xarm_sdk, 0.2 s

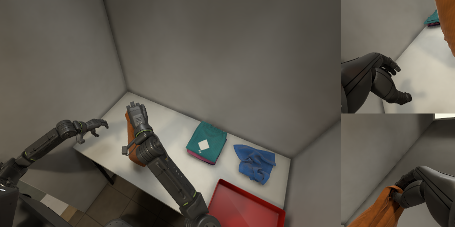R 521 20 525, 52 63 -57, 36 44 82, 0, tips 15 38 102, 19 50 106, 4 48 105, -11 42 102, -23 44 92. L 501 279 218, 21 -6 -98, -94 25 -22, 52, tips 12 -7 105, 18 -72 105, 3 -72 105, -11 -72 102, -23 -71 93. Base. Camera 205 -333 1069, 54 31 -78, 48 -88 -1
right.set_servo_cartesian([520.7, 20.5, 524.9, 124.8, 0.1, 140.7])
right.set_gripper_position(0)
right.move_thumb(14.5, 37.8, 101.5)
right.move_index(18.7, 49.5, 105.7)
right.move_middle(3.6, 48.4, 105.5)
right.move_ring(-11.0, 42.3, 102.1)
right.move_little(-23.4, 44.1, 92.0)
left.set_servo_cartesian([501.2, 278.8, 217.5, -167.5, 0.0, -105.1])
left.set_gripper_position(548)
left.move_thumb(12.5, -7.3, 104.8)
left.move_index(17.5, -71.8, 105.5)
left.move_middle(3.2, -71.9, 105.1)
left.move_ring(-10.7, -72.0, 102.2)
left.move_little(-22.6, -70.6, 92.9)
base.move(0.0, 0.0, 0.0)

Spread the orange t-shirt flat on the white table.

right.set_servo_cartesian([534.6, 21.2, 519.3, 125.2, -0.3, 140.7])
right.move_thumb(15.2, 50.5, 95.4)
right.move_index(17.2, 36.2, 100.4)
right.move_middle(3.7, 41.8, 102.2)
right.move_ring(-11.0, 42.1, 102.1)
left.set_servo_cartesian([511.8, 279.2, 212.1, -168.1, -0.1, -105.1])
left.set_gripper_position(551)
left.move_thumb(12.6, -6.7, 104.8)
left.move_index(17.5, -72.0, 105.5)
left.move_middle(3.2, -72.6, 105.0)
left.move_ring(-10.7, -72.2, 102.2)
left.move_little(-23.4, -73.8, 91.8)
base.move(2.2, 0.2, 0.0)
